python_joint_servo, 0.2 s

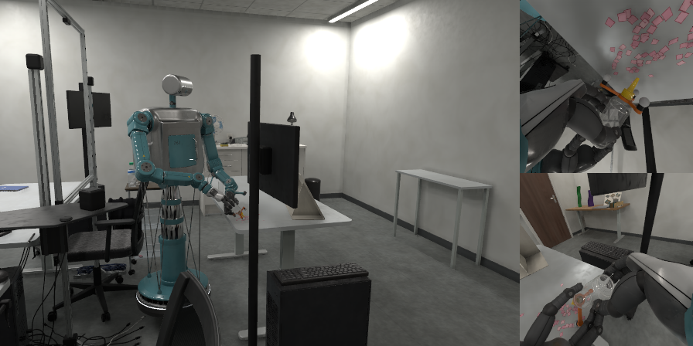R joints 35 19 -73 88 -7 -44 123, 474 33 108, 17 69 -70, 94 -32 -9, 35, tips 13 23 123, 25 76 125, 5 70 124. L joints 5 14 -25 83 69 -30 155, 474 71 85, 89 -46 4, 24 53 81, 42, tips 16 -20 124, 24 -78 125, 6 -76 125. Torso joints 404. Base. Camera 1846 -1386 626, -62 76 -17, 77 63 1
right.servo_j([0.617, 0.340, -1.281, 1.530, -0.119, -0.772, 2.139])
right.gripper.move(0.035)
right.move_thumb(0.013, 0.023, 0.123)
right.move_index(0.025, 0.076, 0.125)
right.move_middle(0.005, 0.070, 0.124)
left.servo_j([0.080, 0.250, -0.443, 1.443, 1.209, -0.525, 2.711])
left.gripper.move(0.042)
left.move_thumb(0.016, -0.020, 0.124)
left.move_index(0.024, -0.078, 0.125)
left.move_middle(0.006, -0.076, 0.125)
torso.move(0.404)
base.move(0.000, 0.000, 0.000)

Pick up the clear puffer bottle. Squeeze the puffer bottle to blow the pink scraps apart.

right.servo_j([0.625, 0.322, -1.280, 1.505, -0.113, -0.761, 2.133])
right.move_thumb(0.015, 0.024, 0.124)
right.move_index(0.023, 0.074, 0.125)
right.move_middle(0.006, 0.071, 0.125)
left.servo_j([0.085, 0.252, -0.437, 1.439, 1.198, -0.526, 2.721])
left.gripper.move(0.025)
left.move_thumb(0.015, -0.024, 0.124)
left.move_index(0.024, -0.076, 0.125)
left.move_middle(0.006, -0.073, 0.125)
